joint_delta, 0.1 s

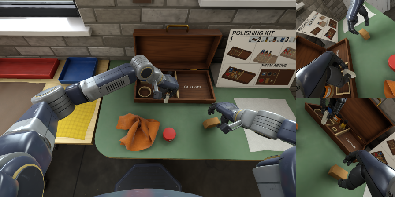R joints 90 88 -134 118 27 -23 53, 357 -305 73, 0 0 -100, 97 25 0, 52, tips 14 13 125, 24 80 126, 6 80 126, -10 40 66, -21 39 59. L joints 15 57 -80 80 65 -57 -16, 460 -93 104, 0 1 -100, -26 97 1, 3, tips 15 -33 124, 16 -58 125, 6 -43 67, -9 -40 59, -21 -40 54. Torso joints 630. Base. Head 0 59. Camera 101 -1 676, 52 0 -86, 0 -100 0

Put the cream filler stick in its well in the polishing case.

R501500500501500500500501t500499500i500501500r500500499l501500500 L432538553358625483309497t502486495i502514495m500500497r500499498l500499498 B500500500
